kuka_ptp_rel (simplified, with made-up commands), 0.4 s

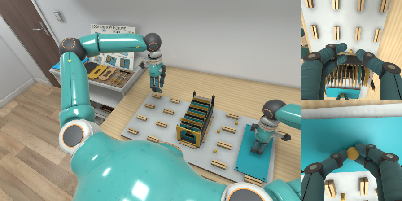R joints 100 77 -98 112 94 -67 -126, 434 -276 50, -4 0 -100, -100 0 4, 10, tips 0 -14 145, 12 14 146, -12 12 146. L joints 130 69 -102 104 -64 79 56, 471 187 234, 0 -1 -100, 100 1 0, 16, tips 0 17 145, 12 -16 147, -12 -16 147. Torso joints 448. Base. Camera -70 -161 798, 56 43 -71, 47 -87 -16

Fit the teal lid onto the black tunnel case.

R: PTP_REL {A1 0.67, A2 0.54, A3 0.48, A4 0.36, A5 0.69, A6 -0.89, A7 -0.17}
R: GRIP(0.0)
L: PTP_REL {A1 0.01, A2 0.03, A3 0.00, A4 0.05, A5 -0.01, A6 -0.01, A7 0.02}
L: GRIP(15.7)
